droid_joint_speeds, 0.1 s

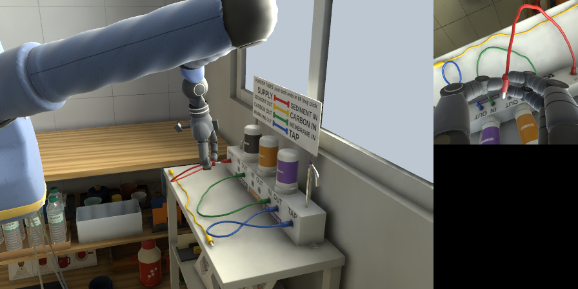R joints 113 37 -113 126 -70 -2 123, 659 -130 155, 20 4 -98, 56 82 15, 7, tips 0 -16 158, 15 13 161, -15 13 160. Torso joints 576. Base. Camera 110 -1188 641, 45 83 -33, 88 -48 0

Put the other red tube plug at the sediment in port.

[-0.26, -0.25, -0.09, -0.63, 0.08, 0.31, -1.17, 1.00, 0.000, 0.000, 0.000, 0.000, 0.000, 0.000, 0.000, 0.000, 0.000, 0.001, 0.000, 0.000, 0.00]
